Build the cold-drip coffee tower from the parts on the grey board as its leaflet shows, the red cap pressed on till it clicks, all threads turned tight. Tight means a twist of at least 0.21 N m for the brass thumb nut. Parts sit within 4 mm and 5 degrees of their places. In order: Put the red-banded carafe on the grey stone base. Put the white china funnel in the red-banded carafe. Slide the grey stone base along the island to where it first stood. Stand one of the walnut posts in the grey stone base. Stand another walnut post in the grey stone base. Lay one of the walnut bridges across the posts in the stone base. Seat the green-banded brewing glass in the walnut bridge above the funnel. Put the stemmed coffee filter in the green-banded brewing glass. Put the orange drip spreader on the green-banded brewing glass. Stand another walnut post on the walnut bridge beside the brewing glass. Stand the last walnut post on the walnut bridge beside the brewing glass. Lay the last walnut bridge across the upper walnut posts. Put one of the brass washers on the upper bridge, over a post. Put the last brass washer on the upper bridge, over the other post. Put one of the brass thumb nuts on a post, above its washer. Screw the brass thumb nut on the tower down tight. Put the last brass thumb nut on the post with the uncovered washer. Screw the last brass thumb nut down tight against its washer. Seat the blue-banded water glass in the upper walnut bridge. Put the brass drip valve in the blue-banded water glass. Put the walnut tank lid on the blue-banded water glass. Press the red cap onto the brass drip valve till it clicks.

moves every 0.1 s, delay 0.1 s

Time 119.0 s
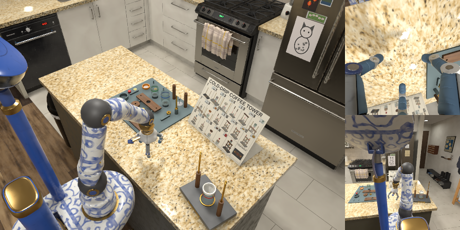C543 R463765484501598519504481598093t500445646i547527646m452527646e433650418

R471502566495493499500
R471502565495493500500
R470502566495493500500
R470503565495494499500
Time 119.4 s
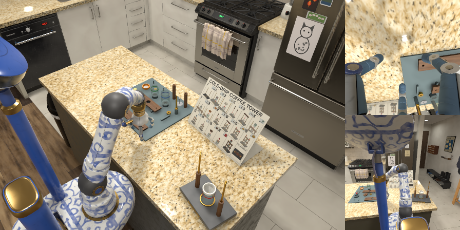C543 R451765511500600510493490599093t500445646i547527646m452527646e444659438

R470504563495495499500
R472507557496495500500
R476511548497496500500
R483514532
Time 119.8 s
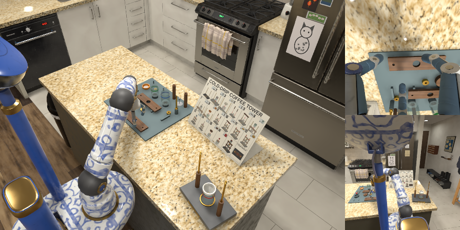C543 R439767537500600501485499599093t500445646i547527646m452527646e443674461

R491515517
R498509506
R500503502
hold
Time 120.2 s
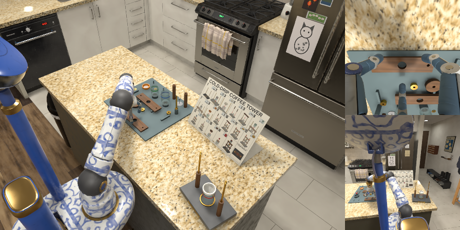C543 R434772547500600500484500599093t500445646i547527646m452527646e440683470

hold
hold
R501500500500499500500
hold
hold
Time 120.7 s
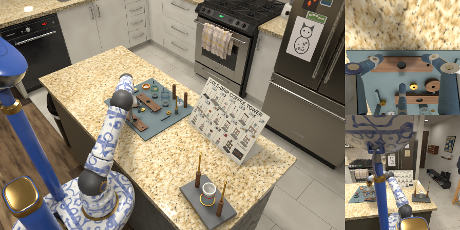C543 R434772547500600500483500599093t500445646i547527646m452527646e440683470

hold
R502511500
R504522500
R503526501
R501521500
